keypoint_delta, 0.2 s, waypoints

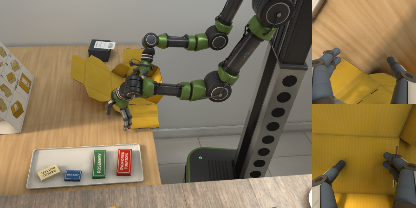R -48 1074 1442, -35 94 -5, -25 -4 97, 90, tips 0 -54 146, 12 53 146, -12 53 147. L -121 1064 1158, -10 99 -4, -72 -4 69, 110, tips 0 65 146, 12 -63 147, -12 -63 147. Base. Camera 1096, 3 64 77, 100 -5 0

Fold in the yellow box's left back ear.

R500513499501501507503500498t500499500i500500500m500497501 L509504510510498525475501484t500500499i500500500m500500500 B500500500
